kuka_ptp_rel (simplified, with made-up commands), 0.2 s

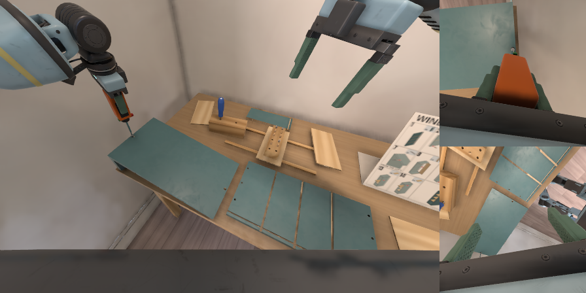R joints 126 39 -64 95 112 -114 -44, 461 -190 423, -6 17 -98, -94 -35 0, 108. L joints 129 42 -96 81 86 -98 -7, 596 331 284, 10 21 -97, 68 70 22, 42. Torso joints 422. Base. Head 0 50. Camera 182 -1 565, 64 0 -77, 0 -100 0

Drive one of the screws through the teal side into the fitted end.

L: PTP_REL {A1 -0.04, A2 0.09, A3 -0.01, A4 0.00, A5 -0.04, A6 0.05, A7 -0.09}
L: GRIP(32.6)
